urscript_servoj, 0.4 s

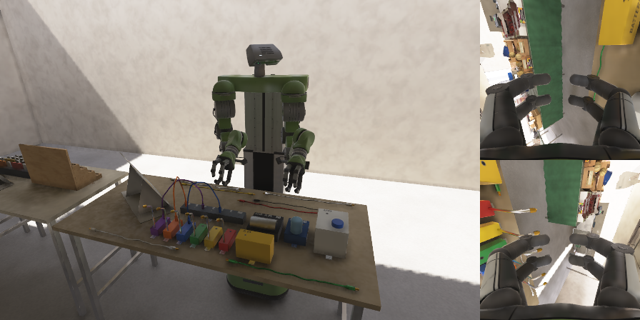R joints -30 -24 79 71 -9 -83 51, 616 -35 315, 89 -8 -45, 46 1 89, 26, tips 18 -21 130, 18 21 131, -18 21 130, -18 -21 131. L joints 16 -22 77 78 47 -95 13, 619 269 317, 82 -9 -57, -57 7 -82, 25, tips 18 21 131, 18 -21 130, -18 -21 131, -18 21 130. Torso joints 719. Base. Camera 1562 385 827, -88 -30 -38, -31 95 -3
servoj([-0.5280, -0.4200, 1.3729, 1.2323, -0.1565, -1.4558, 0.8905]) # right
rq_move(202) # right
set_thumb([0.018, -0.021, 0.130]) # right
set_index([0.018, 0.021, 0.131]) # right
set_middle([-0.018, 0.021, 0.130]) # right
set_ring([-0.018, -0.021, 0.131]) # right
servoj([0.2707, -0.3859, 1.3410, 1.3581, 0.8144, -1.6666, 0.2186]) # left
rq_move(204) # left
set_thumb([0.018, 0.021, 0.131]) # left
set_index([0.018, -0.021, 0.130]) # left
set_middle([-0.018, -0.021, 0.131]) # left
set_ring([-0.018, 0.021, 0.130]) # left
set_torso([0.719])
set_base([0.000, 0.000, 0.0000])

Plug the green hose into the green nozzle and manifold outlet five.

servoj([-0.5275, -0.4208, 1.3731, 1.2331, -0.1561, -1.4556, 0.8902]) # right
set_index([0.018, 0.020, 0.131]) # right
set_ring([-0.018, -0.022, 0.130]) # right
set_thumb([0.018, 0.020, 0.131]) # left
set_index([0.018, -0.020, 0.130]) # left
set_ring([-0.018, 0.022, 0.131]) # left
set_base([0.049, 0.107, 0.0014])
